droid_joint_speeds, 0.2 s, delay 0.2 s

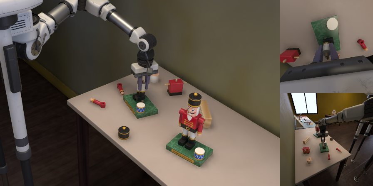R joints -27 105 107 105 79 70 30, 693 -189 109, -1 1 -100, -97 24 1, 22. Torso joints 669. Base. Camera -306 -1286 1080, 55 62 -56, 77 -64 6

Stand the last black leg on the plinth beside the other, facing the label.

[0.03, -0.04, 0.04, -0.02, 0.04, -0.02, -0.01, 1.00, 0.000, 0.000, 0.000, 0.00]
